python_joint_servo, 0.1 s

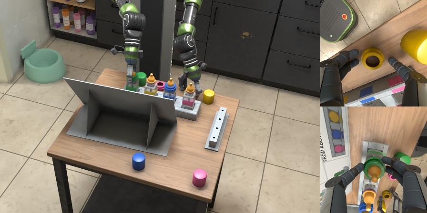R joints -27 8 78 -22 -51 -147, 529 -29 131, -1 -3 -100, -100 -4 1, 39, tips 0 -29 145, 12 25 146, -12 30 145. L joints -6 0 67 -42 -45 -108, 468 232 17, 0 0 -100, 75 66 0, 65, tips 0 42 146, 12 -40 147, -12 -40 146. Torso joints 844. Base. Camera 1981 179 1299, -74 -4 -68, -9 99 4
right.servo_j([-0.476, 0.135, 1.357, -0.381, -0.892, -2.567])
right.gripper.move(0.039)
right.move_thumb(0.000, -0.029, 0.145)
right.move_index(0.012, 0.025, 0.146)
right.move_middle(-0.012, 0.030, 0.145)
left.servo_j([-0.108, -0.004, 1.167, -0.732, -0.793, -1.880])
left.gripper.move(0.065)
left.move_thumb(0.000, 0.042, 0.146)
left.move_index(0.012, -0.040, 0.147)
left.move_middle(-0.012, -0.040, 0.146)
torso.move(0.844)
base.move(0.000, 0.000, 0.000)

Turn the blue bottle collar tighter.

right.servo_j([-0.525, 0.178, 1.295, -0.600, -1.079, -2.109])
right.gripper.move(0.024)
right.move_thumb(0.000, -0.005, 0.137)
right.move_index(0.012, 0.013, 0.143)
right.move_middle(-0.012, 0.007, 0.137)
left.servo_j([-0.108, -0.003, 1.167, -0.732, -0.793, -1.881])
left.move_index(0.012, -0.041, 0.147)
left.move_middle(-0.012, -0.041, 0.146)
